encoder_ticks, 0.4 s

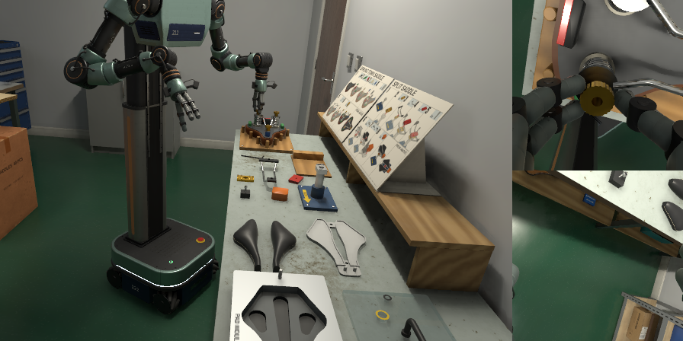R joints -28 26 143 7 -81 53, 379 -300 208, 55 -11 -83, 68 -51 52, 126, tips 0 -75 146, 12 74 147, -12 74 147. L joints -19 37 128 35 -102 157, 311 330 138, 0 0 -100, 71 -71 0, 23, tips 0 22 146, 12 -18 147, -12 -18 147. Torso joints 858. Base. Camera 1164 -1299 557, -42 83 -38, 87 49 9
1731,2348,3677,2124,1121,2653,126,0,-75,146,12,74,147,-12,74,147,1827,2473,3506,2451,893,3840,23,0,22,146,12,-18,147,-12,-18,147,858,0,0,2048

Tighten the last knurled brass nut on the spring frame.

1731,2348,3677,2123,1121,2653,126,0,-75,146,12,74,147,-12,74,147,1827,2469,3507,2444,891,3243,4,0,5,140,12,-10,143,-12,-9,143,858,0,0,2048
